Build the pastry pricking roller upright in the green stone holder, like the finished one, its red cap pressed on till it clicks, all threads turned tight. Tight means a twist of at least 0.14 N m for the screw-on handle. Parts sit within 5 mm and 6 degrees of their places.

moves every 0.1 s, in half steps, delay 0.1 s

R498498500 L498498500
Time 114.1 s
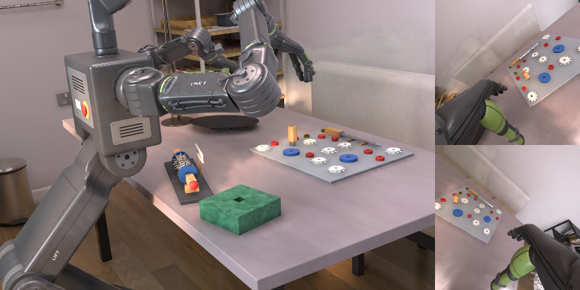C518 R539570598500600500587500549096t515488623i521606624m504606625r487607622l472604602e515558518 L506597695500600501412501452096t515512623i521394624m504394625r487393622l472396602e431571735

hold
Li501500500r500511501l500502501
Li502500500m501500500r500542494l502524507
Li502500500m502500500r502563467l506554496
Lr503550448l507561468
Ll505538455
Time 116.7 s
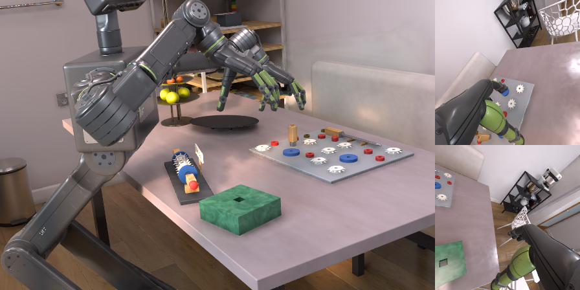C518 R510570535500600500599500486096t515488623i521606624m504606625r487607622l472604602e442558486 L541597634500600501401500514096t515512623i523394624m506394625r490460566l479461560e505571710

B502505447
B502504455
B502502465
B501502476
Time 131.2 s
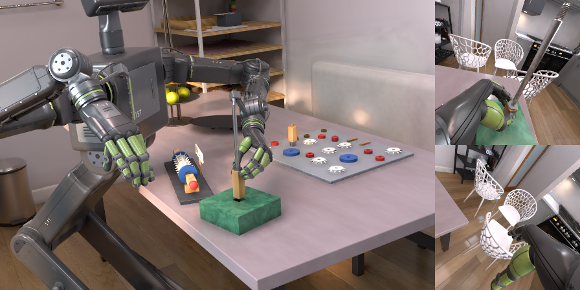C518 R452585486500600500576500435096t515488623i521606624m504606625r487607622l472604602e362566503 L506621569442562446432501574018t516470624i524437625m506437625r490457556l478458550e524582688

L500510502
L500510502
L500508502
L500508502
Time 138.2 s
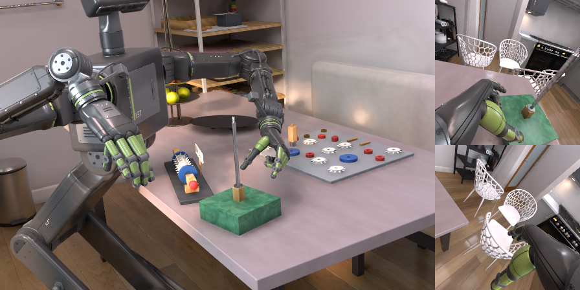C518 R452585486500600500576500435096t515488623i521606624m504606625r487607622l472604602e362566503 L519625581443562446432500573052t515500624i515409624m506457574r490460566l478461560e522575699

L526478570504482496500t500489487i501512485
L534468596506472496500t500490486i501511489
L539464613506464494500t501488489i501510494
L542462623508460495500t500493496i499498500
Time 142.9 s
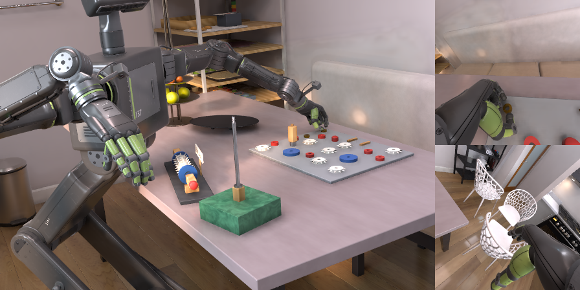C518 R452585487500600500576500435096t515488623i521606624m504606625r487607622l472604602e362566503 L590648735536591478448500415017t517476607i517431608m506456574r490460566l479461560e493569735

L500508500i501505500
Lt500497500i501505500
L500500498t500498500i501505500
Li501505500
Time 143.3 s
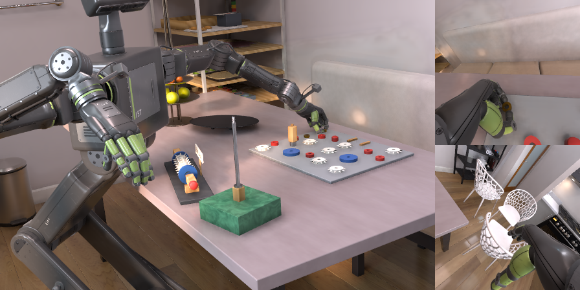C518 R452585487500600500576500435096t515488623i521606624m504606625r487607622l472604602e362566503 L590650735536591478448500415010t518471607i518436608m506457574r490460566l479461560e493570734

Lt500502499i500501499
Lt500499498i500502498m500500499r500500499l500500499
Lt500497498i500503498m500500497r500500497l501500497
Lt500496499
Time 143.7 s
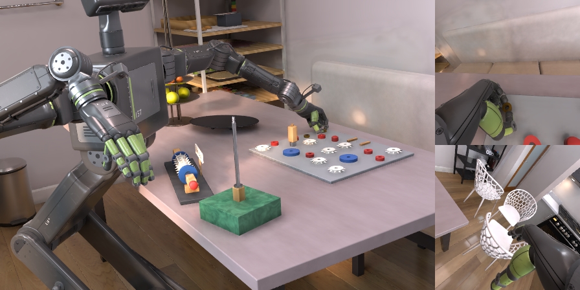C518 R452585487500600500576500435096t515488623i521606624m504606625r487607622l472604602e362566503 L590650735536591478448500415009t518472606i518438607m506456573r490460566l479461559e493570734

Li500504499m500500497r500500497l501499497
Lm500500497r500500497l500500497
L500494500m500500497r500500497
L500488500i501505498m500500497r500500497l500500498
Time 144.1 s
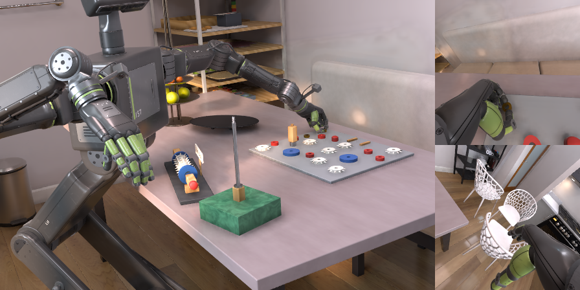C518 R451585487500600500576500435096t515488623i521606624m504606625r487607622l472604602e362566503 L590650735536591478448500415008t518470606i518438608m506456569r490460561l479461555e493570734

L500464498
L498436496m500500497r500499498l500499499
L493408482
L482394461
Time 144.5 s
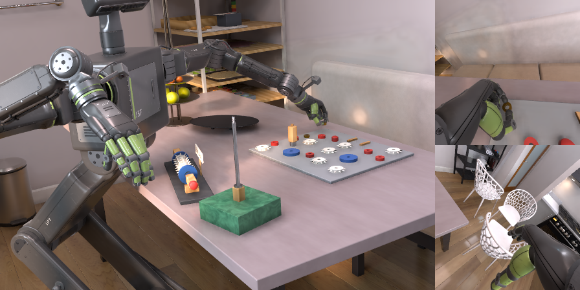C518 R452585487500600500576500435096t515488623i521606624m504606625r487607622l472604602e362566503 L590640735536591478448500415008t518470606i518438608m506456566r490459559l479460553e490568736

L472402436500514500500m500499499r499499499l500499499
L461418415500534500500
L454438401500548500500
L451454393498552500500
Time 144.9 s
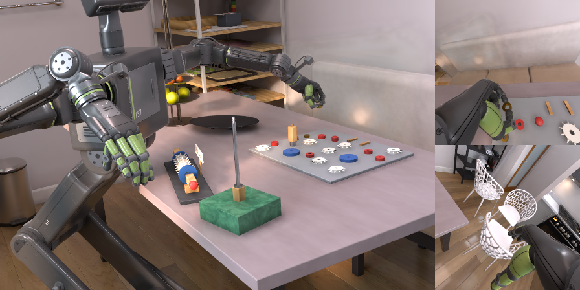C518 R451585487500600500576500435096t515488623i521606624m504606625r487607622l472604602e362566503 L582621720532591473435500424008t518470606i518438608m506456565r490458558l478459552e481567741

L451462389498554500500
L451464387498554500500
L451466387498554500500
L451468387500554502500
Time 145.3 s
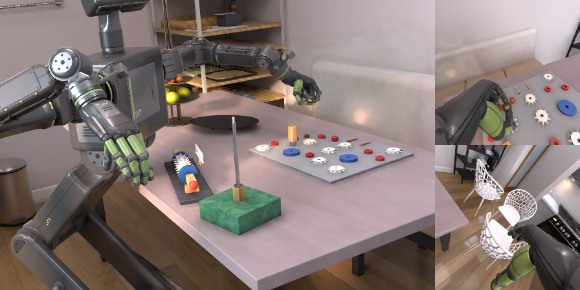C518 R451585487500600500576500435096t515488623i521606624m504606625r487607622l472604602e362566503 L571613696520591463411500454008t518470606i518438608m506455564r490458558l478459552e474567744

L451468387500554502500
L451466385498554500500
L451466387498554500500
L451466387498554502500
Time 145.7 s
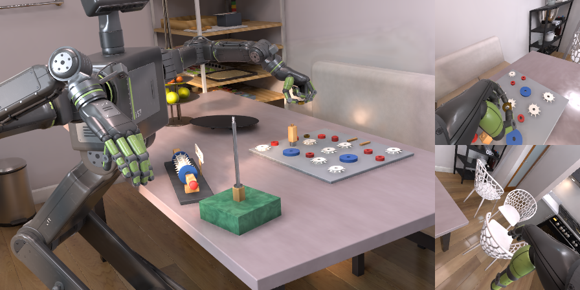C518 R451585487500600500576500435096t515488623i521606624m504606625r487607622l472604602e362566503 L559605672504591458400501491008t518470606i518438608m506455564r490458558l478459552e476567743

L451466387498554502500
L451466387498552500500
L451466387500552500500
Re500500498 L451466387500552502500e567464458
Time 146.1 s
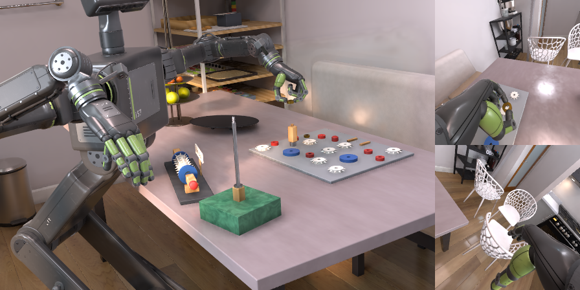C518 R451585486500600500576500435096t515488623i521606624m504606625r487607622l472604602e362566503 L548598648488591460405500530008t518470606i518438608m506455564r490458558l478459552e486565739

L451464387498554502500e569456450
L451464387498552500500e572462440
L451468387498552500500e575470429
L451464387498552500500e573466419
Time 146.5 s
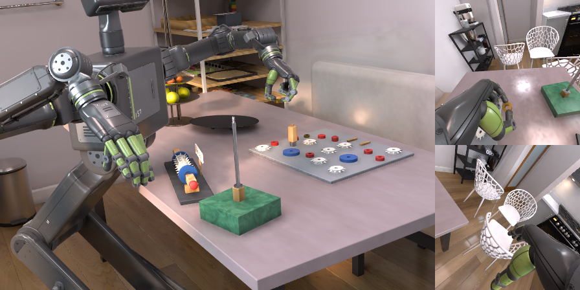C518 R451585486500600500576500435096t515488623i521606624m504606625r487607622l472604602e362567503 L534590621471591470427500569008t518470606i518438608m506455564r490458558l478459552e505556724

L451464387500552500500
L449466387500552500500
L447470384498552502500
L447472384498552502500e554486377
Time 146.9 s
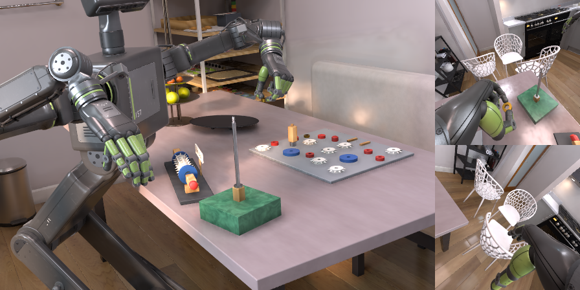C518 R452585486500600500576500435096t515488623i521606624m504606625r487607622l472604602e362567503 L524584600463591482455499589008t518470606i518438608m506455564r490458558l478459552e516551708

L449480389498550500500e544492371
L449490393498546500500e532500370
Re498494502 L456500409498532500500e519502391
L466506432
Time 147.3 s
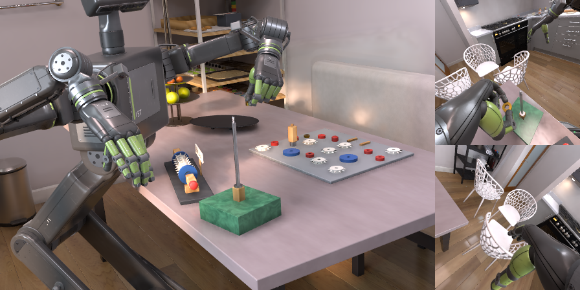C518 R452585486500600500576500435096t515488623i521606624m504606625r487607622l472604602e362567503 L513581576458591496489499599008t518470606i518438608m506455564r490458558l478459552e526549680

L479504459
L489504481
L496500496
L498500500500500500500
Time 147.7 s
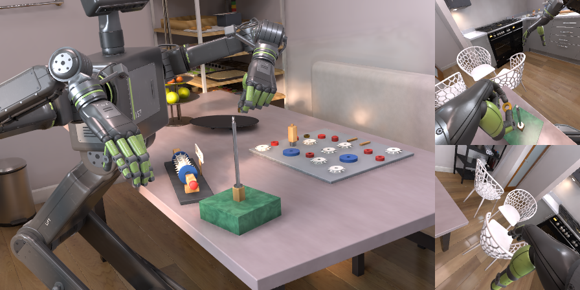C518 R452585486500600500576500435096t515488623i521606624m504606625r487607622l472604602e362566503 L509582568458591496491500600008t518470606i518438608m506455564r490458558l478459552e527549669

L498498502
hold
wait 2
L500498504t498499499i501505497r500499499
L500498506
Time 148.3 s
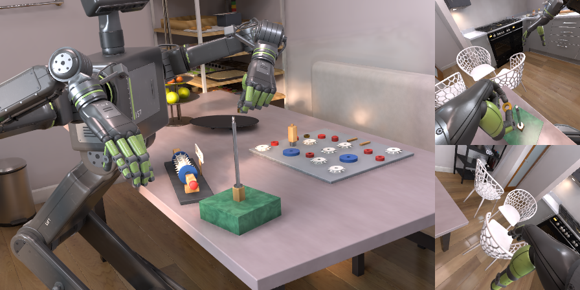C518 R452585486500600500576500435096t515488623i521606624m504606625r487607622l472604602e362566503 L509582568458591497492500600008t518470606i518438608m506455564r490458558l478459552e527549669

L500498506
hold
hold
L494500502502500500500
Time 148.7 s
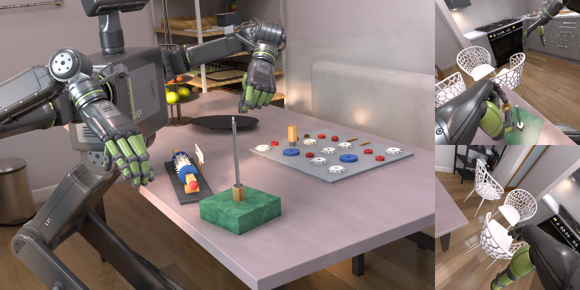C518 R452585486500600500576500435096t515488623i521606624m504606625r487607622l472604602e362566503 L509582568458591497492500600008t517470606i518439607m506455564r490458557l478459552e527549670

L488500501504500502500
L478502501508500503500
L472506500510500503500
L476508498
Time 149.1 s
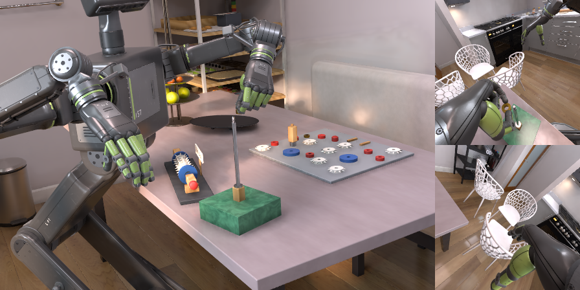C518 R452585486500600500576500435096t515488623i521606624m504606625r487607622l472604602e362566503 L505583568457590500492495600008t517470606i518439607m506455564r490458557l478459552e526548667

L488508501
L496512502
L500518504
L500524502t501498499i501504499
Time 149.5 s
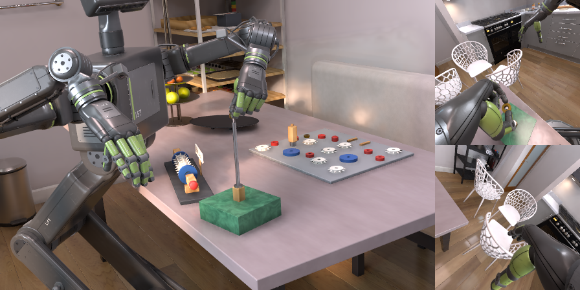C518 R452585486500600500576500435096t515488623i521606624m504606625r487607622l472604602e362566503 L503585568456590502492494599008t517470606i518439607m506455564r490458557l478459552e526548667

L500528502
L500538502e502510500
L500548504
L498564504
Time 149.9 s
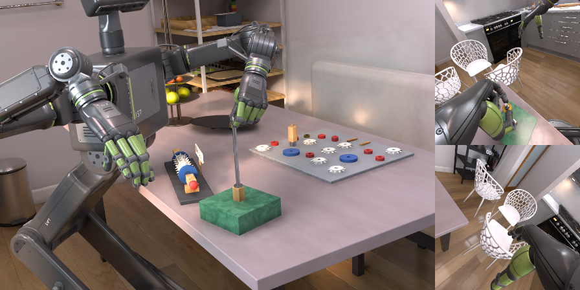C518 R452585486500600500576500436096t515488623i521606624m504606625r487607622l472604602e362566503 L503592568456590502492494599008t518470607i519439608m506455564r490458557l478459552e527551667

L498580502
L500592502
L500596502e504548496
Re500500500 L498592504e502544496
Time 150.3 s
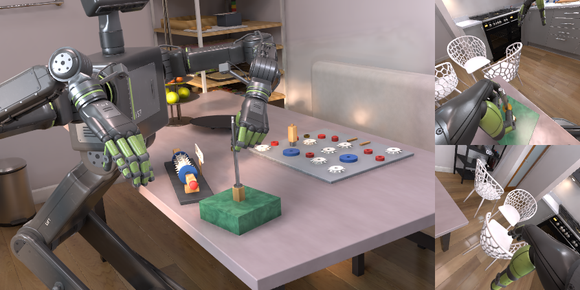C518 R452585486500600500576500435096t515488623i521606624m504606625r487607622l472604602e362566503 L503608568456590502492494599008t518470607i519439608m506455564r490458557l478459552e528560667

L498580504e500534494
L500560504
L500536502
L498522504
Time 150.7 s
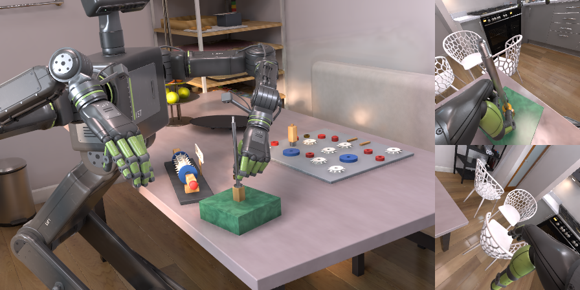C518 R452585486500600500576500435096t515488623i521606624m504606625r487607622l472604602e362566503 L503627568456590502492494599007t518469607i519438608m506455564r490458557l478459552e528569666

L498514504i500503498
L500508504t500499500i500501500
Lt500501500i500499500
L500502502t500504501i500497500
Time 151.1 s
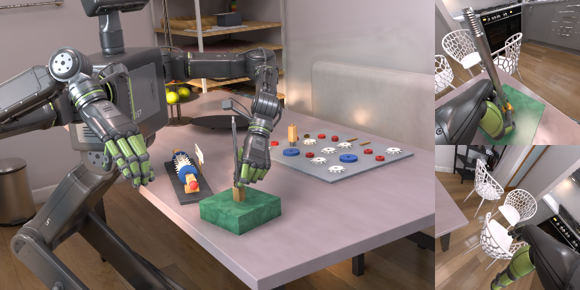C518 R452585486500600500576500435096t515488623i521606624m504606625r487607622l472604602e362566503 L503629568456590502492494599007t518469606i518438608m506455564r490458557l478459552e528570666

Lt500506501i500495500
Lt499507500i499492499m500501504r500500503l501502502
Lt499504500i498492500m500501507r500500504l501502503
Li498496500m500501507r500501503l500501506
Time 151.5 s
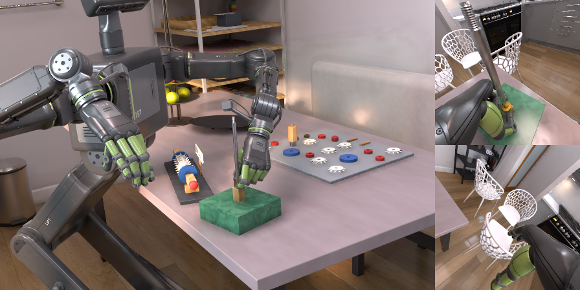C518 R452585486500600500576500436096t515488623i521606624m504606625r487607622l472604602e362566503 L503630568456590502492494599016t518475607i518432608m506456565r490458558l478459553e528570666

Li499500500m500500505r500503504
Li500502500m500500503r500502504l500500503
L500496500t500499499r500501504l501500502
hold
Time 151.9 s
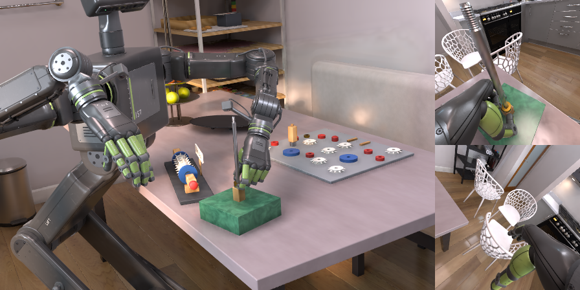C518 R452585486500600500576500435096t515488623i521606624m504606625r487607622l472604602e362566503 L503630568456590502492494599019t517477607i517429608m506457573r490460563l478461558e528570666

hold
hold
L500492502t500502500i500498500r500500501
L504486504
L520476505
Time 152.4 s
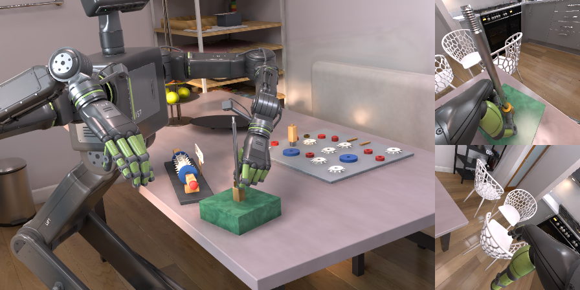C518 R452585486500600500576500435096t515488623i521606624m504606625r487607622l472604602e362566503 L503629568456590502492494599018t517476606i517430608m506457574r490460566l479461560e528570665

L538470506
L558472508
L563478510
L550486509
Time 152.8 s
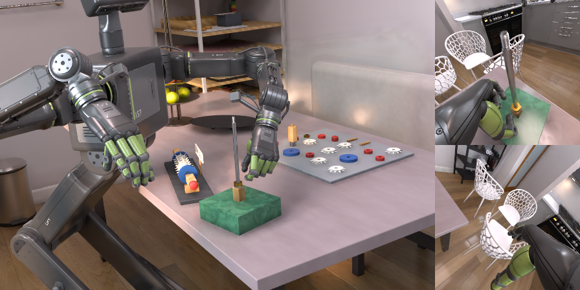C518 R452585486500600500576500435096t515488623i521606624m504606625r487607622l472604602e362566503 L510624569457590502492494599020t517478606i517428608m506457574r490460566l479461560e528569667

L528492506
L510496503
L502498502
hold
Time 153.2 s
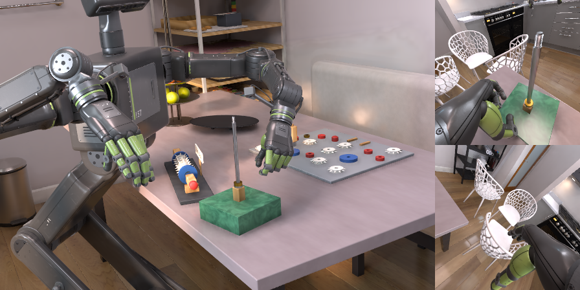C518 R452585486500600500576500436096t515488623i521606624m504606625r487607622l472604602e362566503 L518622570456590502492494599020t517478606i517428608m506457574r490460566l479461560e528570668

hold
hold
hold
L500500502
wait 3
Lt500501501i500499502
Lt500505509i498492510
Lt502517516i498480516
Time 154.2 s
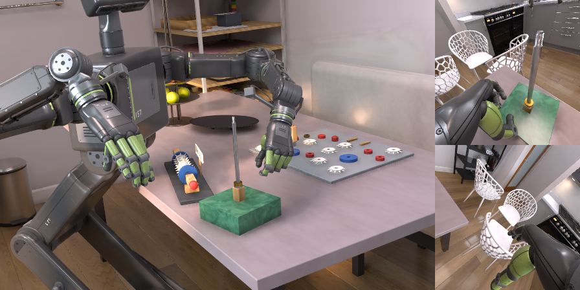C518 R452585486500600500576500435096t515488623i521606624m504606625r487607622l472604602e362566503 L518622570456590502492494599022t517478607i517427609m506457574r490460566l479461560e528571668

Lt500527515i499474513
Lt500527508i501480506
Lt498517501i501489500
Lt498507499i500495499
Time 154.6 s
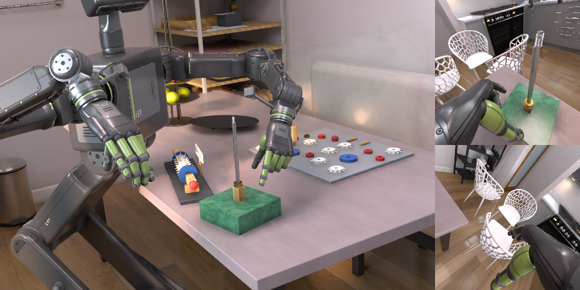C518 R452585486500600500576500435096t515488623i521606624m504606625r487607622l472604602e362566503 L518622570456590502492494599065t517508624i515398625m506457574r490460566l479461560e528571668

Lt498503499
hold
Lt500499500i500501500
L502498506t500483502i500511502
L507498512i500512501e499494508
Re498498502 L522498529500494500500t500491501i500510501e500490524
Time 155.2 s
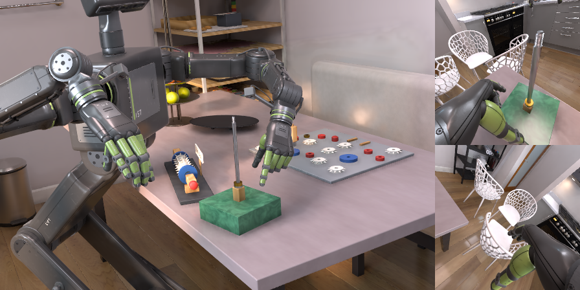C518 R452585486500600500576500435096t515488623i521606624m504606625r487607622l472604602e362566503 L518622570456590502492494599065t515507624i515399625m506457574r490460566l479461560e528571668

L543500553498484500500t500497500i500506501m500500499r500499499l500500499
L563502580498472500500t500497499i500505500m500500501r500499500l500501500
L578496599498464498500l500501500
L585498608498458498500m500500501l500500501e478490601
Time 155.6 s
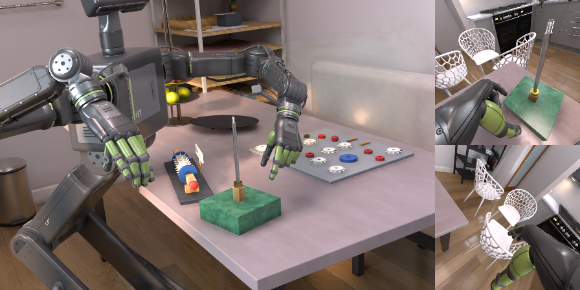C518 R452585486500600500576500435096t515488623i521606624m504606625r487607622l472604602e362566503 L527623580457590496480495598047t515496625i515410626m506457573r490460566l479461559e528570679

L589500610498458500500t500496500i500502500l500499500e472488594
L589500610498458500500t499500500i500501500
L589502610500458498500
L587500612500458498500
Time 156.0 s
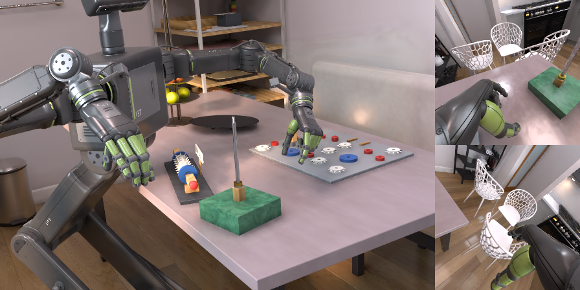C518 R452585486500600500576500436096t515488623i521606624m504606625r487607622l472604602e362566503 L546623602461590482451496587042t515492624i515413625m506457574r490459566l478461560e522568700

L589500612500458498500t500501500e464494562
L589502610500458498500e469494548
L589506608500458498500e471496540
L587514608498458498500
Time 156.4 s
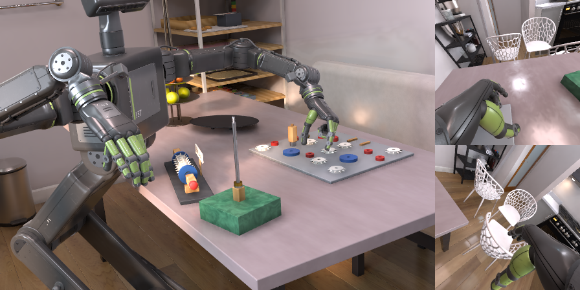C518 R452585486500600500576500435096t515488623i521606624m504606625r487607622l472604602e362566503 L566623625469590470427497568044t515494624i515413625m506457574r490459566l478461560e514568713

L585520608500458498500
L580526601500460498500
L572530589500464496500
L558532572500472498500
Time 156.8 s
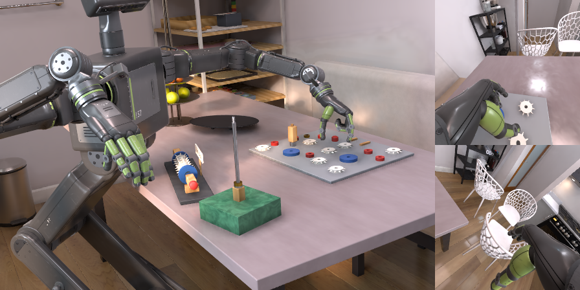C518 R452585486500600500576500435096t515488623i521606624m504606625r487607622l472604602e362566503 L586628650482590461408499539044t515494624i515413625m506457574r490459566l478461560e510571719

L543526553500482498500e506506492
L528516532502490498500e509502491
L515506517
L504502506
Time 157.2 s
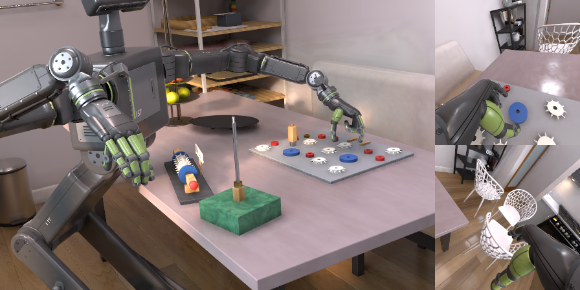C518 R452585486500600500576500436096t515488623i521606624m504606625r487607622l472604602e362565503 L595633659488590459404500528044t515494624i515413625m506457574r490459566l478461560e511572718

hold
hold
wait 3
L500498498
hold
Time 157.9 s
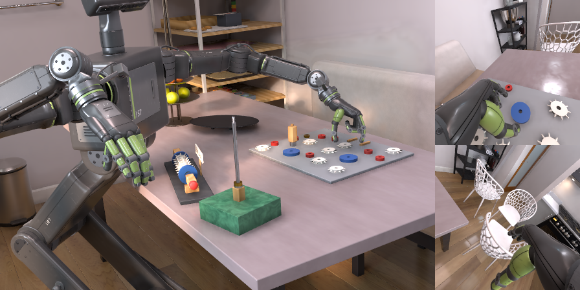C518 R452585486500600500576500435096t515488623i521606624m504606625r487607622l472604602e362566503 L595633660488591460404500528044t515494624i515413625m506457574r490459566l478461560e511572717

hold
L500500500
L498502498
L496508494
L495520484
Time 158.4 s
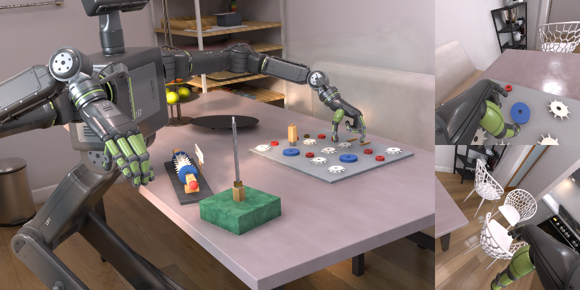C518 R452585486500600500576500435096t515488623i521606624m504606625r487607622l472604602e362566503 L595634659488591460404500528044t515494624i515413625m506457574r490459566l478461560e512572717

L494530476
L494536476
L493538482
L497534490
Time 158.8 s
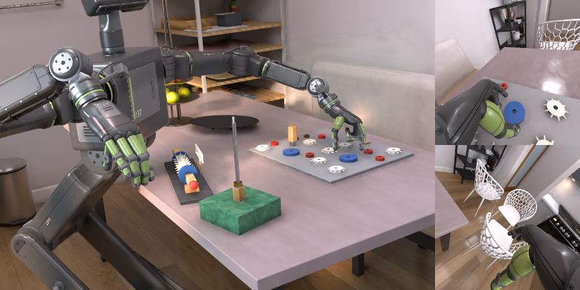C518 R452585486500600500576500435096t515488623i521606624m504606625r487607622l472604602e362566503 L594639655488591460404500528044t515494624i515413625m506457574r490459566l478461560e513574715

L498526496
L500514500
L500506500
hold
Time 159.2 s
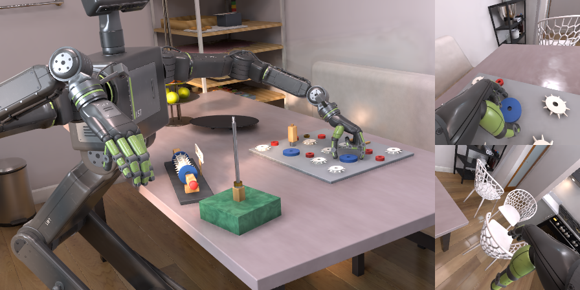C518 R452585486500600500576500435096t515488623i521606624m504606625r487607622l472604602e362566503 L594645654488591460404500528044t515494624i515414625m506457574r490459566l478461560e513577714

Lt501500500
Li499499500
hold
Lt500494500i500505500
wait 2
L498500502t500496500i500505500
